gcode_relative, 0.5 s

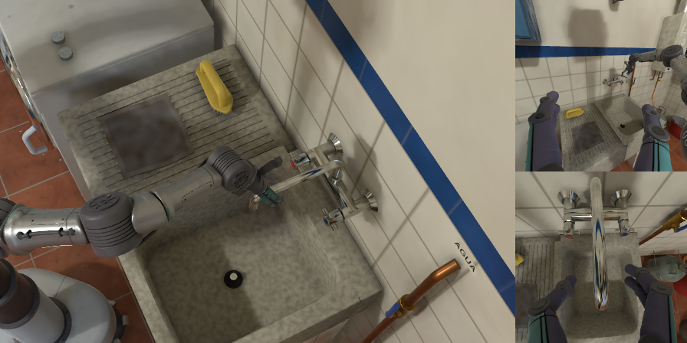R 286 -609 551, 31 -40 -87, -69 -72 8, 51, tips 0 -32 96, 8 30 97, -8 30 97. L 281 77 713, 31 -95 -7, -95 -31 -6, 83, tips 0 50 96, 8 -49 97, -8 -49 97. Camera -224 -692 1738, 41 9 -91, 31 -95 5

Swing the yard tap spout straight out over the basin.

T1 G91 G1 X-19.7 Y25.1 Z71.3 A0.0 B0.0 C0.0 S83.2
T1 M100 (thumb) 0.0 -13.8 0.3
T1 M100 (index) 0.0 13.2 0.3
T1 M100 (middle) 0.0 14.1 0.6
